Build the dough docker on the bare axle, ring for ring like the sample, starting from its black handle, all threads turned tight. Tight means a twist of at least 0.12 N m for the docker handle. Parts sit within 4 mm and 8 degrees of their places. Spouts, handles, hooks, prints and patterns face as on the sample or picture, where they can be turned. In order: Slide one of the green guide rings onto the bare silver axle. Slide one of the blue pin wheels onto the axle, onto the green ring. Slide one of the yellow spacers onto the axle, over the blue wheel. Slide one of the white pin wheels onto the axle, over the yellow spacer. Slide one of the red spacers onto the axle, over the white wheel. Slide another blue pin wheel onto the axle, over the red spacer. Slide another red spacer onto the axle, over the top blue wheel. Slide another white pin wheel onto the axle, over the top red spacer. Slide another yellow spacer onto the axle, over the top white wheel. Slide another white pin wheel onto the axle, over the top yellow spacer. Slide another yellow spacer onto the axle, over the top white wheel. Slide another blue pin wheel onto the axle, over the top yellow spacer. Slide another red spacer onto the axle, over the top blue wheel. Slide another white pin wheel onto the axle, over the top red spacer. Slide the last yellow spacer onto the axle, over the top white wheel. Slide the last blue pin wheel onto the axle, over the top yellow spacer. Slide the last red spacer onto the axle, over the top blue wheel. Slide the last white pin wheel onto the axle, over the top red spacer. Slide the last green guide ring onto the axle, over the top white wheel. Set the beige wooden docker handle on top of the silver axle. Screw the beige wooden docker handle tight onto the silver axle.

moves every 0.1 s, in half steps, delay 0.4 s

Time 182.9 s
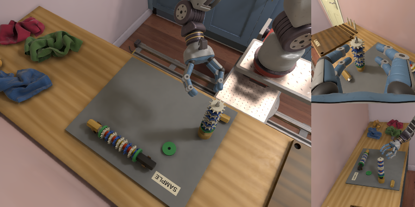C561 R537651339519543411402500479062t518461647i518539646m482539647r482461647e589551400

R452576453500494500500
R456576450500494500500
R462576446500496502500
R469576441500496502500
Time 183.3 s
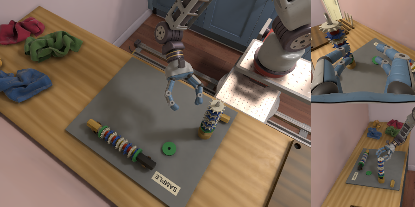C561 R522669332524542412403500474063t518460647i518540646m482540647r482460647e563566395

R476572439500496500500
R481564444500496500500
R487552454
R491536467500498500500
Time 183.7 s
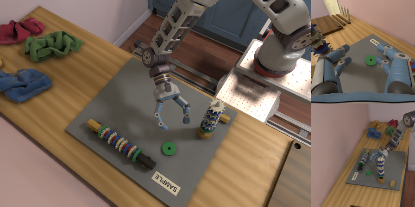C561 R515684322527542413405500470063t518460647i518540646m482540647r482460647e552577389

R496520481
R498510491
hold
hold
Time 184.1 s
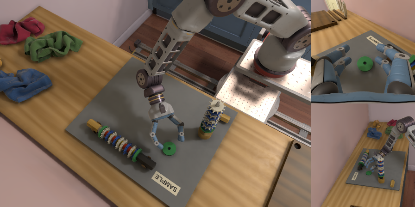C561 R511697311530542414406500467063t518460647i518540646m482540647r482460647e544590380

hold
hold
R500506500502500500500
R500516500504500501500
R500526500503500503500
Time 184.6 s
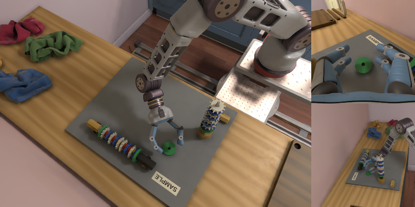C561 R511699309530542415406500467063t518460647i518540646m482540647r482460647e542593378

R500532500503500503500
R500528500
R500518500
hold
hold
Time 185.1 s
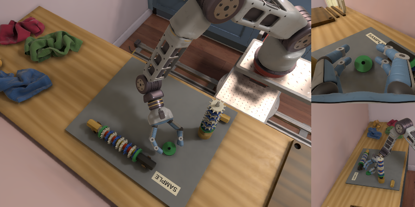C561 R511702309530544415406500467063t518460647i518540646m482540647r482460647e541594377

hold
R500502500
R500504500
hold
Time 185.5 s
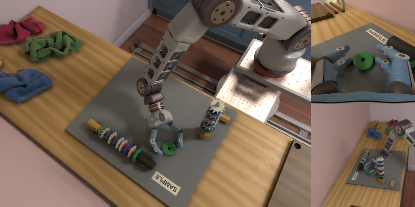C561 R511706309530545416406500467063t518460647i518540646m482540647r482460646e540597377

hold
R500504500498500500500t500504500i500497500m500496500r500503500
R500504500494500499500t500507500i500493500m500493500r500507500
Rt500510500i500490500m500489500r500510500
R500502500t500510500i500489500m500488500r500512500
Rt500505500i500495500r500512500
Rt500504500i500495500m500499500r500501500
Rt500502499i500497499m500494498r500505499
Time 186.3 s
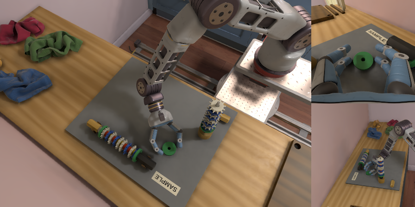C561 R511706309530542415406500467054t518465647i518536646m482538647r482461646e539598377

Rt500504499i500495499m500492498r500508499
R500500500i500496499r500508499
R500496500
R500486500
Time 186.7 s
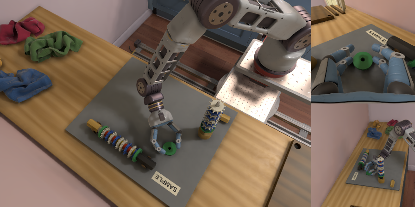C561 R511706309530542415406500467039t518473647i518528647m482533647r482465647e539598377

R500476500
R502458500
R505438503
R513416507
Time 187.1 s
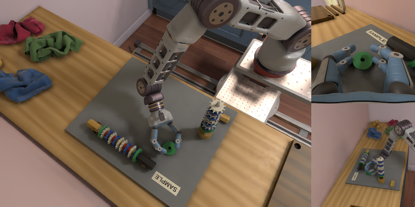C561 R511705309530542415406500467032t518476646i518524646m482532647r482465647e539598377

R519404509
R524398510
R526398510
R526398510
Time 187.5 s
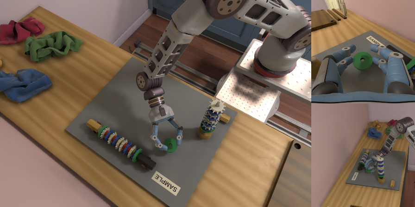C561 R512694309530543415406500467031t518476646i518524646m482532647r482465647e543591378

R528400513
R532400514
R534402514
R539404516
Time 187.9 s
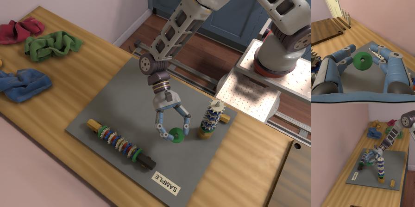C561 R517669312530543415406500467031t518476646i518524646m482532647r482465647e559571383

R547410519
R561424527
R573444532
R574470532
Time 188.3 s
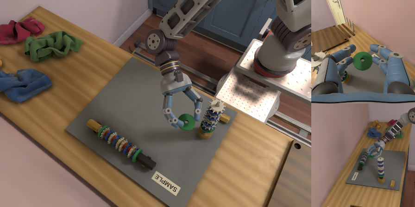C561 R525648315530542414406500467031t518476646i518524646m482532647r482465647e575559389

R565494528
R546504521
R530504513
R513502505
